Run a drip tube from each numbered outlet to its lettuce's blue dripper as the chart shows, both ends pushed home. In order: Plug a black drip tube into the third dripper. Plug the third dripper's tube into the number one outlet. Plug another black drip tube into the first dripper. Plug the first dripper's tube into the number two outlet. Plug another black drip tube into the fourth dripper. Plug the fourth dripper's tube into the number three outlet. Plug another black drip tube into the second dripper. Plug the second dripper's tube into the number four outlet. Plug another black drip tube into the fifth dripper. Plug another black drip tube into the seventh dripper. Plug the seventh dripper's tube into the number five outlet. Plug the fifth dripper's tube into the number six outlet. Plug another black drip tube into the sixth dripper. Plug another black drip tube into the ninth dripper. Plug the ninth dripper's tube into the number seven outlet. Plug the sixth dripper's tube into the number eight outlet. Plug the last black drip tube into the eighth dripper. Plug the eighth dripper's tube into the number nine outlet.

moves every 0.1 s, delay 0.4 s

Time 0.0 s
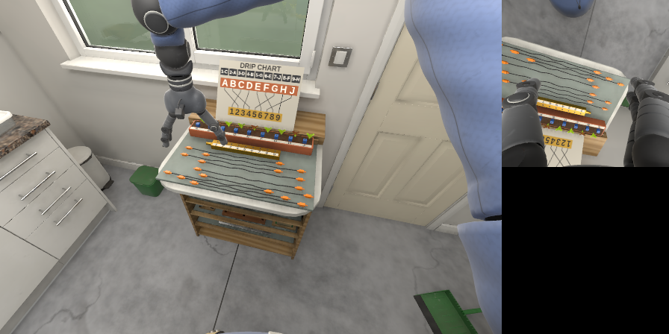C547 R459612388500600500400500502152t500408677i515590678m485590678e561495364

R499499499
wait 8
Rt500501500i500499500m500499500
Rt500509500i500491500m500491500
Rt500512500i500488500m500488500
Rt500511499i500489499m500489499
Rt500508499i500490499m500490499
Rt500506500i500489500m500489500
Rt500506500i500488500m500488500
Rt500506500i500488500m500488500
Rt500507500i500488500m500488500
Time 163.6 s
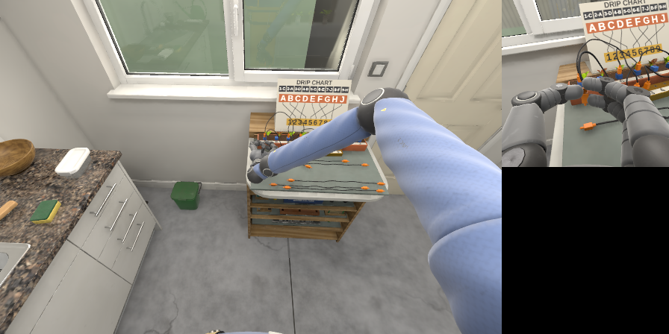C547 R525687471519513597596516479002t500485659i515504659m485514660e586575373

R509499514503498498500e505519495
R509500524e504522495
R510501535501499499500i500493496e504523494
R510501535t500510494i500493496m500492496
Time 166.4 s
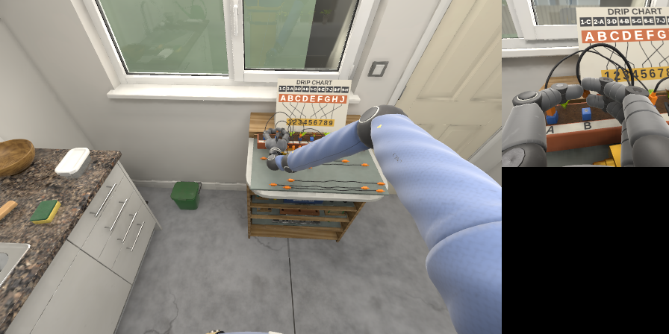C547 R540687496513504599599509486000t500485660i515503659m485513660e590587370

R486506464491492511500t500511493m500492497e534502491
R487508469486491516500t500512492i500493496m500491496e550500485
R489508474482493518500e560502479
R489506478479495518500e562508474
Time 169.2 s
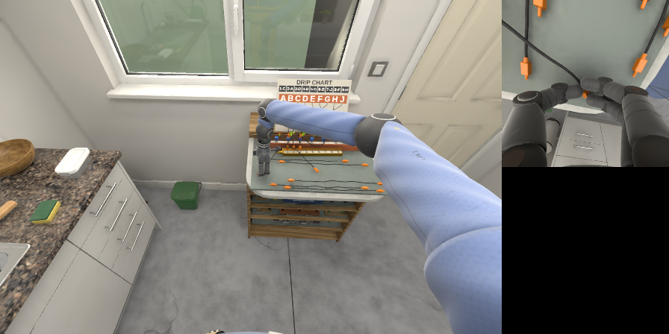C547 R518712443500600500513500401000t500485661i515502660m485512660e589594368

Rt500510494m500493498
Rt500510493i500495497m500493497
Rt500511493m500492497
Rt500512492i500494496m500491496
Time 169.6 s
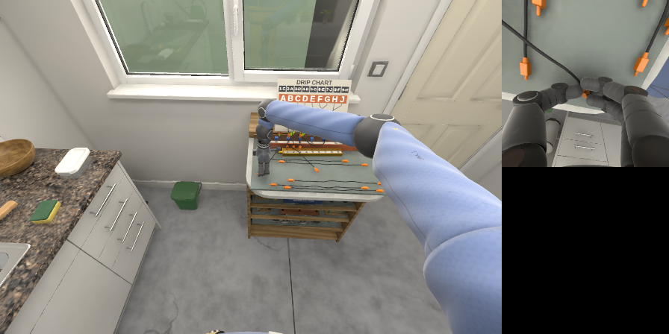C547 R518712444500600500512500401000t500485661i515502660m485512660e588594368

hold
hold
hold
hold
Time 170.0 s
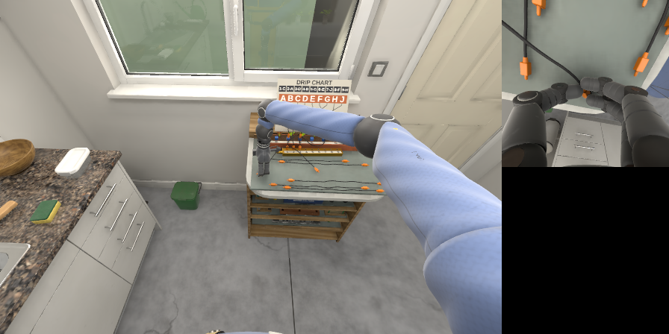C547 R518712444500600500512500401000t500485661i515501660m485512660e588594368

hold
hold
hold
hold
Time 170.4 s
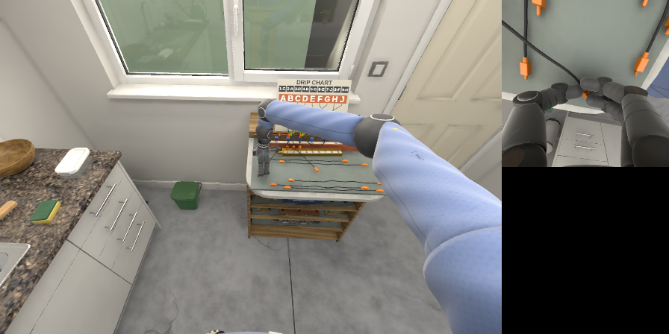C547 R518712444500600500512500401000t500485661i515501660m485512660e588594368

hold
hold
hold
hold
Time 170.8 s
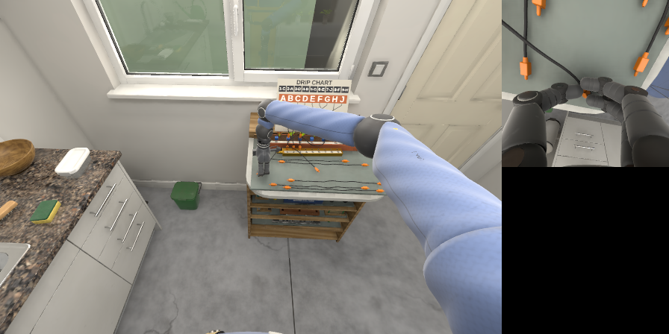C547 R518712444500600500512500401000t500485661i515501660m485512660e588594368

hold
hold
hold
hold
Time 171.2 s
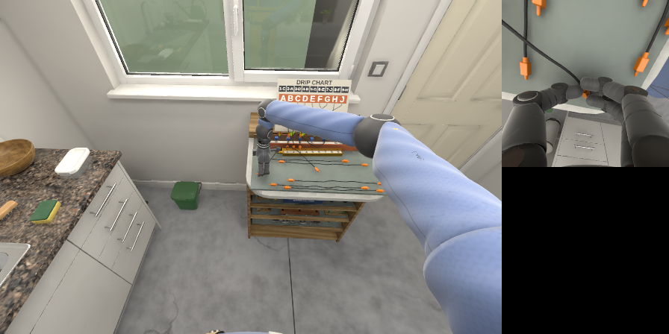C547 R518712444500600500512500401000t500485661i515501660m485512660e588594368

hold
hold
hold
hold
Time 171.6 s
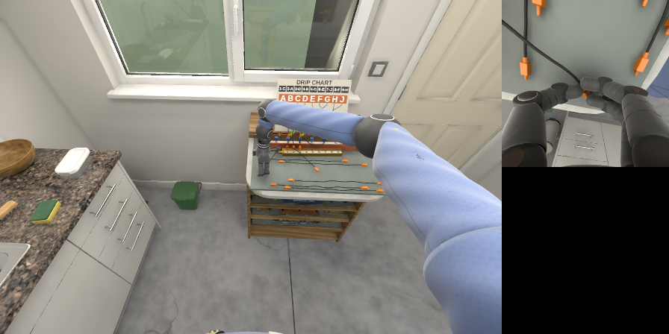C547 R518712444500600500512500401000t500485661i515501660m485512660e588594368

hold
hold
hold
hold
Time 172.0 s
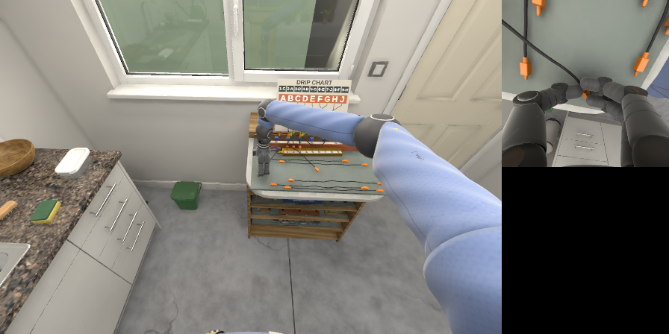C547 R518712444500600500512500401000t500485661i515501660m485512660e588594368

hold
hold
hold
hold
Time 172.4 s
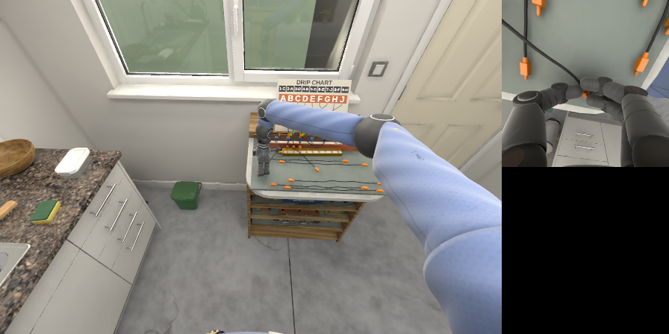C547 R518712444500600500512500401000t500485661i515501660m485512660e588594368

hold
hold
hold
hold
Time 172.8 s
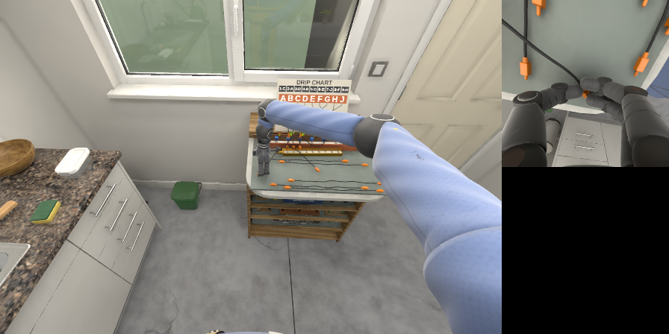C547 R518712444500600500512500401000t500485661i515501660m485512660e588594368

hold
hold
hold
hold
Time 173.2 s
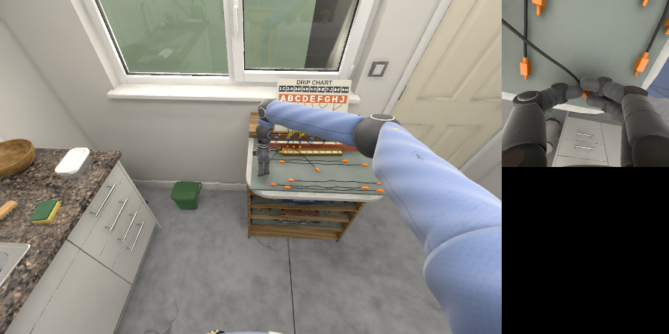C547 R518712444500600500512500401000t500485661i515501660m485512660e588594368

hold
hold
hold
hold
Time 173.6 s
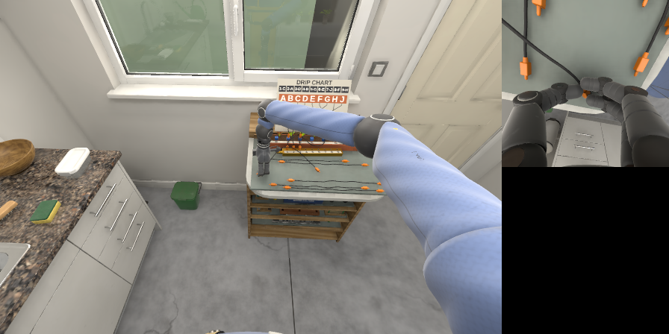C547 R518712444500600500512500401000t500485661i515501660m485512660e588594368

hold
R499500499
Rt500510493i500497497m500494497
R499501498t500501496i500508499m500501499
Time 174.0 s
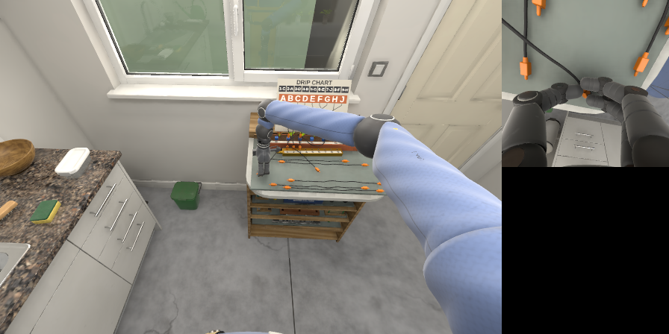C547 R518712444500600500512500401000t500485661i515501660m485512660e588594368

R499500498t500494498i500518501m500508501
R500497499t500492499i500519501m500509501
R500492499500499500500t500492500i500514501m500508501
R499488499500494500500t500496500i500506500
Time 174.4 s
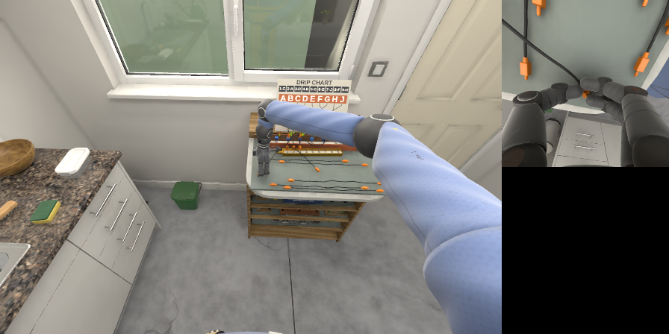C547 R518712444500600500512500401000t500485661i515501660m485512659e588594368

R499486499500489499500t500499500m500501500
R499486499500482499500
R499488498500478500500
R500490498500480500500
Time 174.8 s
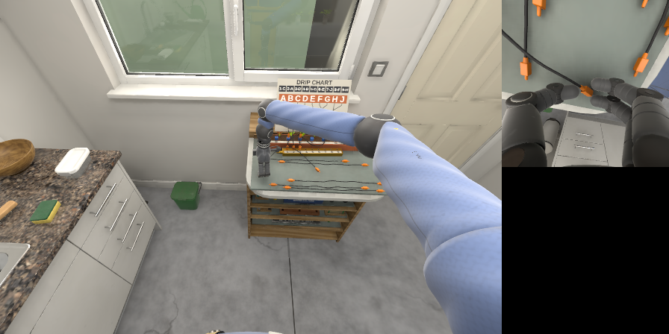C547 R518712443500600500513500401020t500478659i515520660m485520660e589593368

R500493499500485500500
R499496499500492500500
hold
R499498499
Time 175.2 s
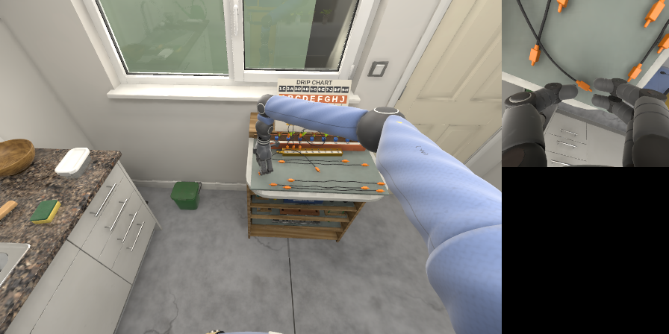C547 R518707443500600500536500407023t500477659i515522660m485522660e590589369

hold
hold
hold
hold
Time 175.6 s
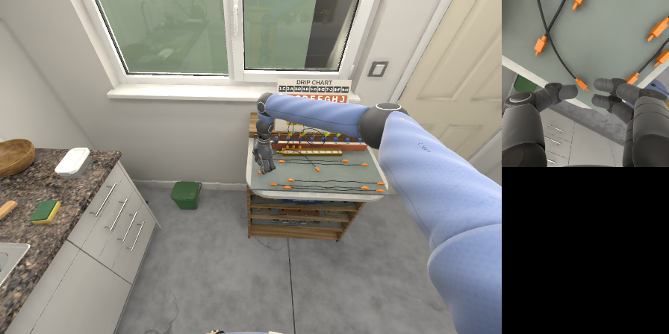C547 R518705443500600500549500413022t500477659i515522660m485522660e590587370

hold
R499499499500499500500t500501500i500499500
R498500500500493500500
R497501501500487500500
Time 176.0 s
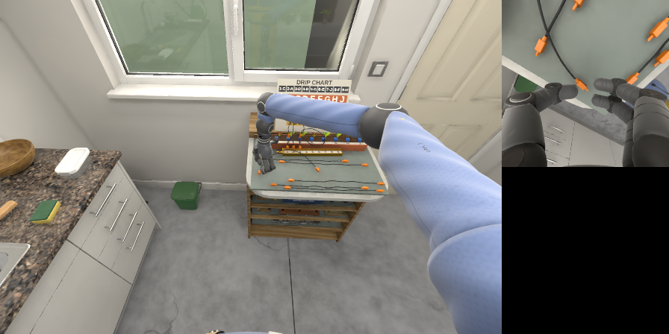C547 R518705443500600500549500413022t500477659i515522660m485522660e590587370

R497503502501479500500
R496505503501473499500
R496506504500470499500
R496505504500470500500
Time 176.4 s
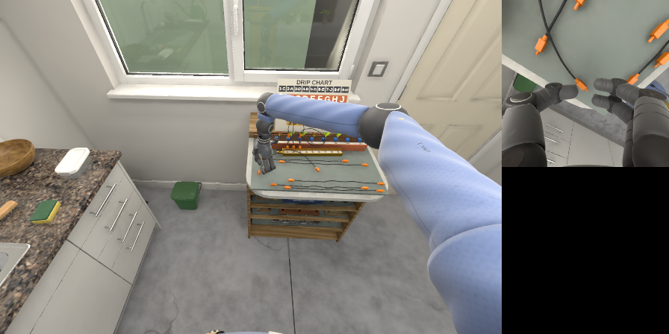C547 R518705444500600500552500415022t500477659i515521660m485522660e590586370

R496505504500471500500
R496506504501473500500
R497511502501481500500
R499515501500490500500
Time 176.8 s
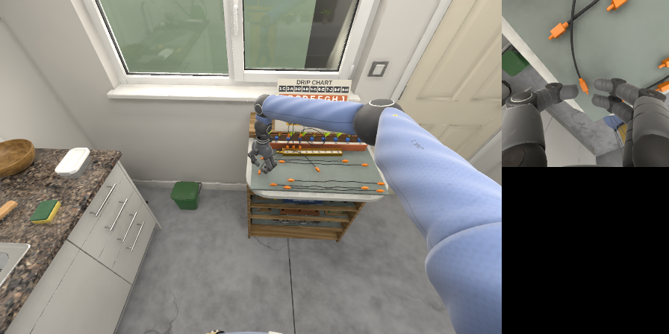C547 R516708445501600500580499440021t500478659i515521660m485522660e585584371

R499513499500496500500
R498508499
hold
hold
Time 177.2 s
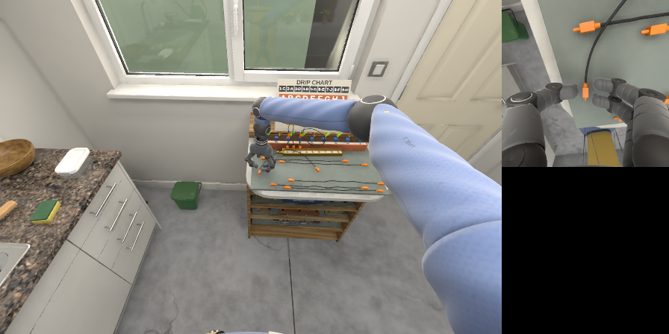C547 R516711447500600500596500472021t500478659i515521660m485522660e582583372

hold
R500500498t500505500i500495500m500495500
R499502497
Ri500495500m500495500
